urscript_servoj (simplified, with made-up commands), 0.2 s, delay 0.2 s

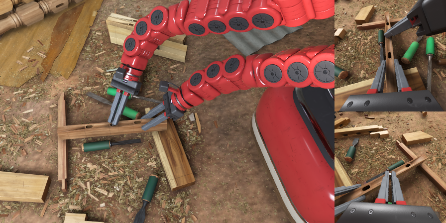R joints 4 19 14 0 69 -23 69, 685 -238 88, 46 56 -69, 77 -64 0, 6. L joints -83 18 16 -2 136 10 91, 589 -223 65, 72 -6 -69, -9 -100 -1, 23. Torso joints 65. Camera 674 348 937, -15 -56 -81, -98 22 3
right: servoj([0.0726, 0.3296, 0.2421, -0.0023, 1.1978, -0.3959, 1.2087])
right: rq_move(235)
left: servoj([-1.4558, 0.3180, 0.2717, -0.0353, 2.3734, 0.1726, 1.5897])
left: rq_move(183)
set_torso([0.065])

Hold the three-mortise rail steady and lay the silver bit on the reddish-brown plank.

right: servoj([0.0663, 0.3301, 0.2444, -0.0032, 1.1993, -0.3958, 1.2089])
left: servoj([-1.4508, 0.3182, 0.2694, -0.0349, 2.3726, 0.1730, 1.5877])
left: rq_move(202)
